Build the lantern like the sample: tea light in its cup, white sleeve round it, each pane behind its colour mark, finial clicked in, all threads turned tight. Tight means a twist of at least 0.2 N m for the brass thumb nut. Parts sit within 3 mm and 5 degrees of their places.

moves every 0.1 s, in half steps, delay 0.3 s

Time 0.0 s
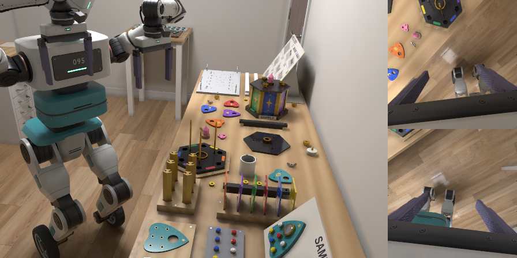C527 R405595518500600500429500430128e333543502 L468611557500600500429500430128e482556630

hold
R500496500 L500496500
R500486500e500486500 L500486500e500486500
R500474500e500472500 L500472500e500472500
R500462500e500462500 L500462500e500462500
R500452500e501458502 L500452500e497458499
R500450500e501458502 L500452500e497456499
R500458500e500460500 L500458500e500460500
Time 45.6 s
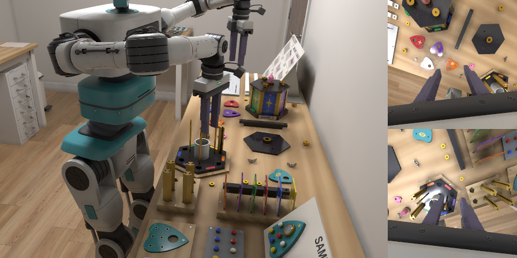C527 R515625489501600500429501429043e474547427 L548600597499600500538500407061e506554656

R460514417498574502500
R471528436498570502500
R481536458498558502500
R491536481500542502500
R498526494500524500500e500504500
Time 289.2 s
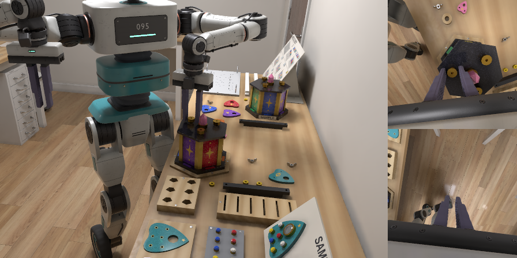C527 R399601476500600500400500496016e335557508 L503633526500600500598500483034e559559576

L500500500500388500500
L500500500500388500500
L500500500500388500500e500492500
L500500500500390500500
L500500500500390500500
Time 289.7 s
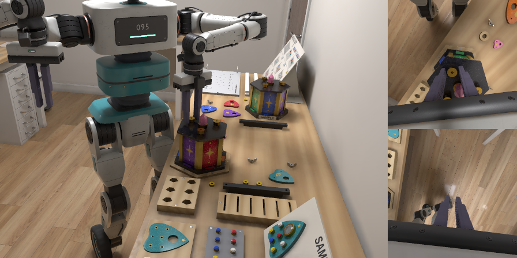C527 R399600476500600500400500496016e335557508 L503633526500600500564500577034e559559576

L500502500502396499480
L500500500500432500500
L500500500500472500500
hold
hold
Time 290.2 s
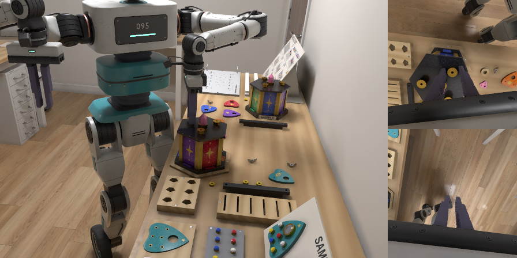C527 R399600476500600500400500496016e335556508 L503633526500600500479500598034e559558576

hold
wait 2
L500500500500546500500
L500500500500592500500e501498502
L500500500500610500500
L500500500500612500500
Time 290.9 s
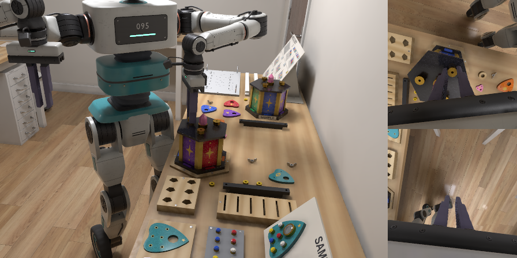C527 R399600476500600500400500496016e335556508 L503633526500600500480500598023e559558576

L500500500500612500500
L500500500500612500500
L500500500500612500500
L501500502500612500500e501498502
L501500502500612500500
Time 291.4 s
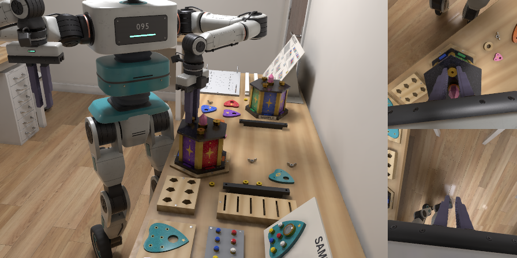C527 R399600476500600500400500496016e335556508 L503633526500600500573500568023e559559576

L501500502500612500500
L501500502500612500500
L501500502500612500500
L501500502500612500500
L501500502500610500500e501496502
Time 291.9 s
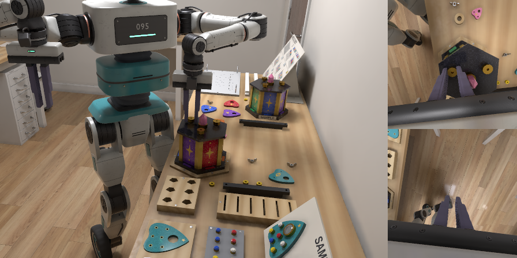C527 R399600476500600500400500496016e335556508 L503633526500600500595500470023e559560576

L503500501500610500500
L503500501500612500500
L503500501500612500500
L503500501500612500500
L503500501500612500500
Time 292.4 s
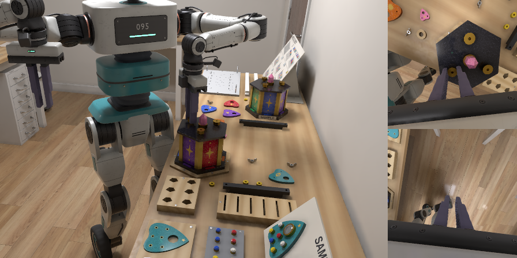C527 R399600476500600500400500496016e335556508 L503633526500600500522500403023e559560576

L502500499500612500500
L502500499500612500500e500500500
L502500499500612500500
L502500499500610500500
L502500499500610500500
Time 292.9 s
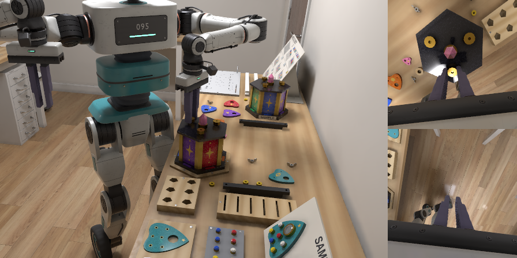C527 R399600476500600500400500496016e335556508 L503633526500600500427500432023e559562576

L502500499500612500500e501496502
L502500499500604500511
L502500499500564500500
L501500497500512500500
L499500498500454500500
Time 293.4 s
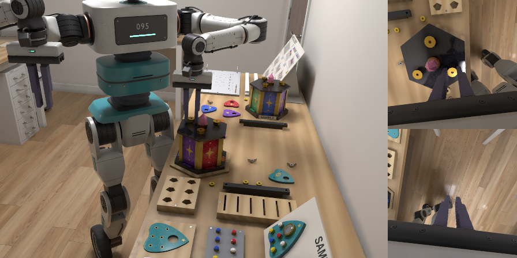C527 R399600476500600500400500496016e335557508 L503633526500600500404500529023e559562576

L500500500501410502500
L498500501501392502500
L500500500500388500500
L500500500500388500500e501492502
L500500500500388500500
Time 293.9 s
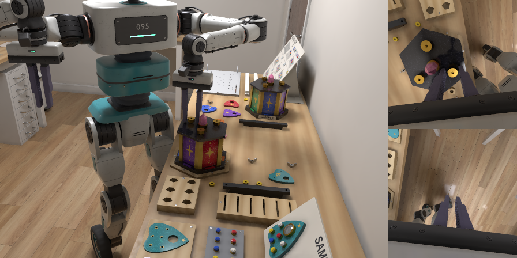C527 R399600476500600500400500496016e335556508 L504633526500600500400500502034e559562576

L500500500500388500500
L498500501500390500500
L498500501500390500500
L500500500500388500500
L500500500500388500500
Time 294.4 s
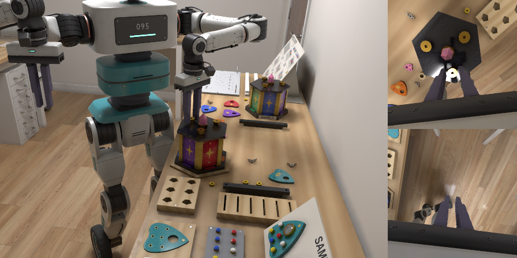C527 R399600476500600500400500496016e335556508 L503633526500600500448500415034e559561576

L500500500500388500500e501490502
L500500500500388500500
L500500500500388500500
L500500500500388500500
L500500500500390500500
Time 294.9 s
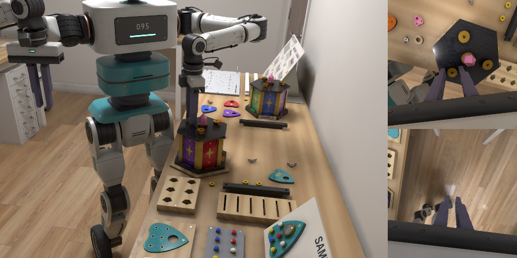C527 R399600476500600500400500496016e335556508 L503633526500600500548500412034e559560575

L500500500500390500500
L500500500500388500500
L500500500500388500500e501494502
L500500500500388500500
L500500500500388500500
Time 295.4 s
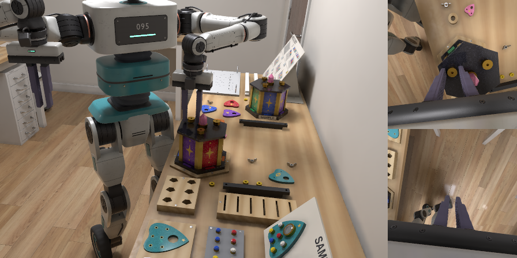C527 R399600476500600500400500496016e335556508 L503633526500600500600500497034e559560576

L500500500500388500500
L500500500500388500500e501492502
L500500500500390500500
L500500500502390499500
L500500500502396499480
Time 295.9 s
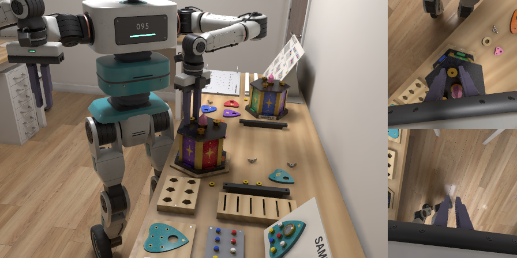C527 R399600476500600500400500496016e335556508 L503633526500600500552500585034e559559576

L500500500500432500500
L500500500500472500500
hold
L500500500
hold
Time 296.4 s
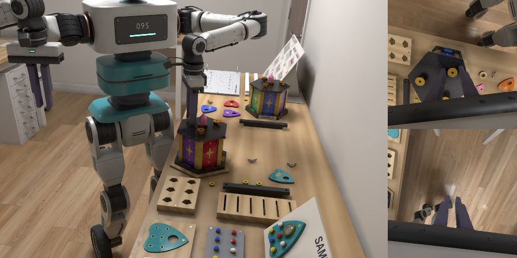C527 R399600476500600500400500496016e335556508 L503633526500600500473500596024e559558576

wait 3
L500500500500546500500
L500500500500590500500
L500500500500606500500e501498502
L500500500500608500500
L500500500500610500500
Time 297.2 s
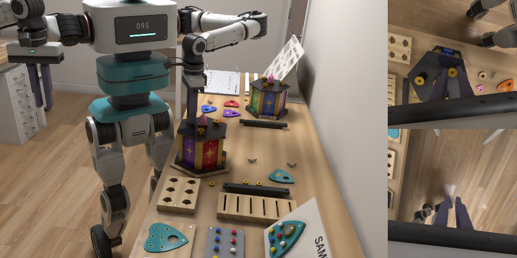C527 R399600476500600500400500496016e335556508 L503633526500600500495500600023e559559576

L500500500500610500500
L500500500500608500500
L500500500500608500500
L501500502500608500500e501498502
L501500502500610500500
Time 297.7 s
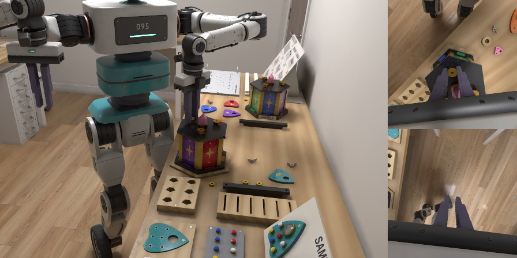C527 R399600476500600500400500496016e335556508 L503633526500600500582500557023e559559575

L501500502500610500500
L501500502500608500500
L501500502500608500500
L501500502500608500500
L503500501500610500500e501498502
